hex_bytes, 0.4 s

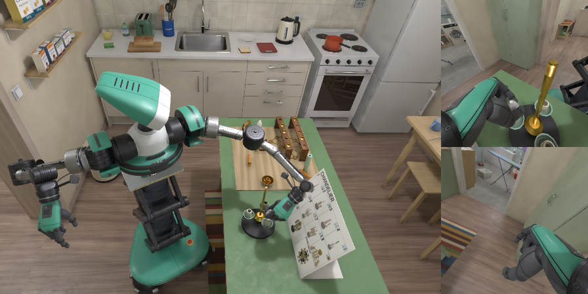R -475 899 519, 25 97 1, 2 1 -100, 42, tips 15 8 124, 15 86 125, 6 44 75, -10 40 66, -21 39 59. L 258 1116 766, -44 86 25, 51 1 86, 2, tips 24 -35 122, 16 -59 123, 6 -45 63, -11 -43 56, -22 -42 51. Base. Camera 1278, 3 68 73, 100 -4 0

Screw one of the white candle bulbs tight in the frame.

8008008008008008008F5800800800800800800800800800800800800800800800800800800800800800EA87F99398707ED6E3882800800800800800800800800800800800800
